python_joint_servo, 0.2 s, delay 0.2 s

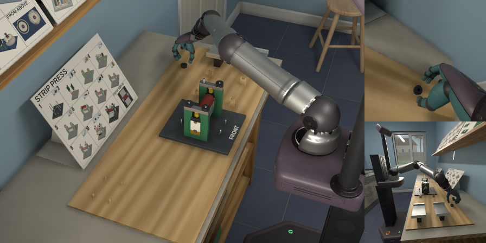R joints 22 77 -54 46 -92 -55 116, 667 -420 54, -1 1 -100, 99 -16 -1, 43, tips 15 18 124, 24 76 125, 6 76 125, -10 40 66, -22 39 59. Torso joints 654. Base. Camera 15 1202 1237, 28 -70 -66, -93 -38 0
arm.servo_j([0.381, 1.337, -0.947, 0.801, -1.599, -0.964, 2.023])
arm.gripper.move(0.043)
arm.move_thumb(0.015, 0.018, 0.124)
arm.move_index(0.024, 0.076, 0.125)
arm.move_middle(0.006, 0.076, 0.125)
arm.move_ring(-0.010, 0.040, 0.066)
arm.move_little(-0.022, 0.039, 0.059)
torso.move(0.654)
base.move(0.000, 0.000, 0.000)

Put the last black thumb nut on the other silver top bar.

arm.servo_j([0.376, 1.343, -0.949, 0.804, -1.597, -0.952, 2.027])
arm.gripper.move(0.042)
arm.move_little(-0.021, 0.039, 0.059)
